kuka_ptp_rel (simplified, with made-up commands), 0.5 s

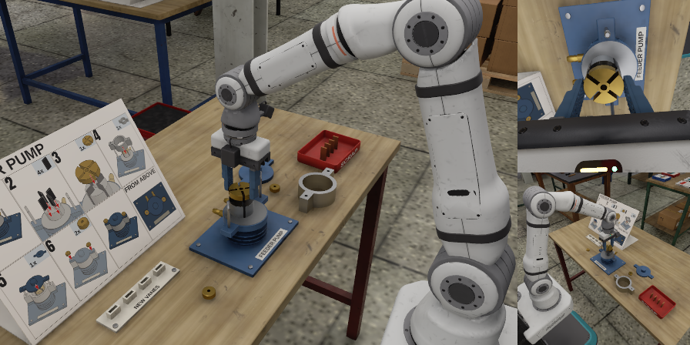R joints 8 14 110 0 57 87, 517 -65 128, 0 0 -100, -100 9 0, 51. Torso joints 414. Camera 113 694 725, 36 -76 -55, -90 -44 0

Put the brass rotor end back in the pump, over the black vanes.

PTP_REL {A1 0.08, A2 0.51, A3 0.64, A4 0.00, A5 -1.11, A6 -0.58}
GRIP(41.5)
